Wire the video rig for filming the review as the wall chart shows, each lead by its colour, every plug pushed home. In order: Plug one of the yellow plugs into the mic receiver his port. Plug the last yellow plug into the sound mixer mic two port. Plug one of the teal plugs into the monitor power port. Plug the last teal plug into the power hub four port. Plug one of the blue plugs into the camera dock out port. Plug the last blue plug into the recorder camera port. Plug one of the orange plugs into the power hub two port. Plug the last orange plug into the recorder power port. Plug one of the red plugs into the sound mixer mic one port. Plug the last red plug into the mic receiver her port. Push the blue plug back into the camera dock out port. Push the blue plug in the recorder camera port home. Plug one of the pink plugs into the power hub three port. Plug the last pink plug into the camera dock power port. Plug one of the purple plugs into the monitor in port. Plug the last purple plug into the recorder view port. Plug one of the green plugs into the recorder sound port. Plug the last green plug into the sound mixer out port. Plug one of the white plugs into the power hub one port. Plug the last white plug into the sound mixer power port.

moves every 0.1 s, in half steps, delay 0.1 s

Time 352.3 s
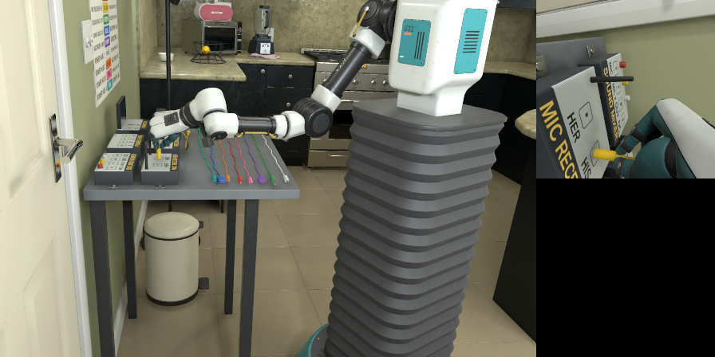C520 R424604587466572560410492458000t513537625i517552626m506545563r490543556l478542551e534580600

hold
Rm500500499
Rt503518493i503483492m500500502r500499502l500499501
Rt502504498i499503500m500499507r500498506l501498506
Rt502494500i499511500m500500508l501498505
Rt501492500i498513499m500500506r500499507
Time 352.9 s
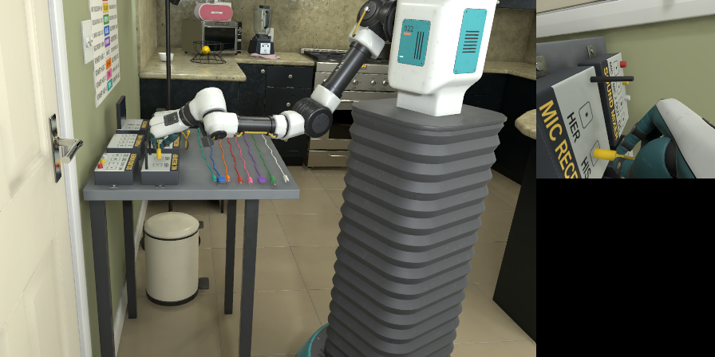C520 R425604587466572560410493458000t514537624i516554626m506544566r490542559l478540553e534580600

Rt501491501i499511499m500501503l500500502
Rt500496500i499505500m500500502r500499503
Ri500500501l500500502
Ri500499500m500499501r500500501
Rm500499501l501500502
R503494498i500499500
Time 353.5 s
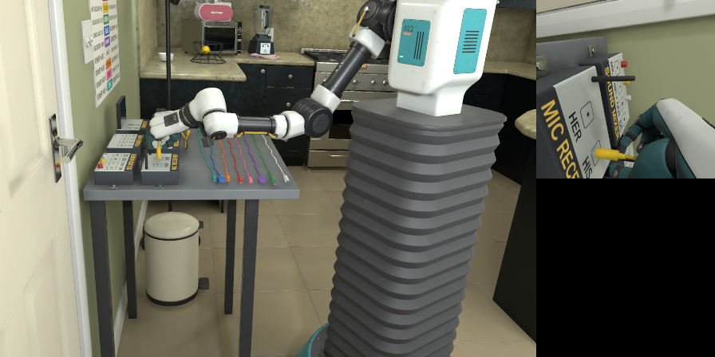C520 R425605587466572560410493458011t515529624i515565625m506544573r490540566l478539558e534580600

R507480490m500500501
R512462483
R513442480
R510430487
R505420494
